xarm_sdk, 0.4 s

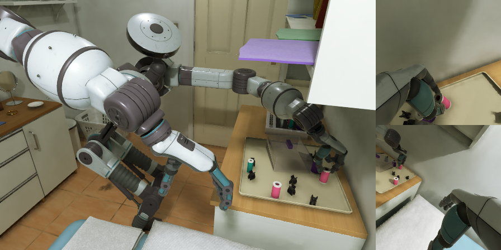R 472 -685 290, 0 0 -100, 100 0 0, 119, tips 21 -14 152, 30 130 154, 6 130 155. L 936 -192 69, 0 0 -100, -99 -16 0, 13, tips 21 -33 153, 23 -79 155, 9 -54 90. Base. Camera 551 -1133 701, -18 87 -45, 98 20 0
right.set_servo_cartesian([472.1, -684.5, 289.7, 180.0, 0.1, 89.9])
right.set_gripper_position(850)
right.move_thumb(21.3, -13.5, 151.9)
right.move_index(30.0, 129.6, 153.6)
right.move_middle(5.7, 130.3, 154.5)
left.set_servo_cartesian([936.2, -192.2, 69.4, 179.9, -0.3, -80.9])
left.set_gripper_position(92)
left.move_thumb(21.1, -33.4, 152.9)
left.move_index(23.2, -79.3, 154.6)
left.move_middle(8.8, -54.0, 89.8)
base.move(0.0, 0.0, 0.0)

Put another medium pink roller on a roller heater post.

left.set_servo_cartesian([935.8, -190.2, 97.0, 179.9, -0.3, -80.4])
left.set_gripper_position(0)
left.move_thumb(23.1, -47.2, 149.9)
left.move_index(25.2, -66.4, 150.7)
left.move_middle(8.8, -54.0, 83.5)
base.move(0.0, 0.2, 0.0)
